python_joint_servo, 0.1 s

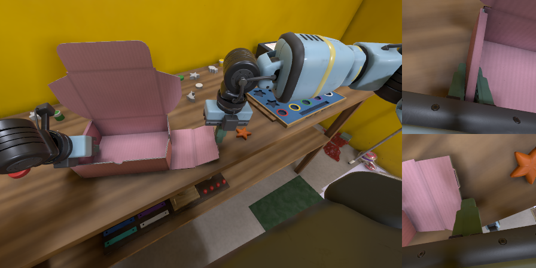R joints 131 51 -99 115 -86 78 -100, 482 -210 37, 4 12 -99, -29 -95 -13, 0. L joints 128 41 -104 109 58 -58 61, 607 142 23, 56 -18 -81, -31 -95 -1, 12. Torso joints 306. Base. Head -24 48. Camera 214 -34 405, 61 -27 -74, -41 -91 0
right.servo_j([2.284, 0.897, -1.719, 2.006, -1.501, 1.365, -1.747])
right.gripper.move(0.000)
left.servo_j([2.228, 0.711, -1.811, 1.898, 1.007, -1.011, 1.073])
left.gripper.move(0.012)
torso.move(0.306)
base.move(0.000, 0.000, 0.000)
head.move(-0.418, 0.837)

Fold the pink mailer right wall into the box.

right.servo_j([2.259, 0.956, -1.685, 2.023, -1.462, 1.220, -1.800])
left.servo_j([2.184, 0.715, -1.829, 1.896, 0.915, -0.975, 1.117])
torso.move(0.307)
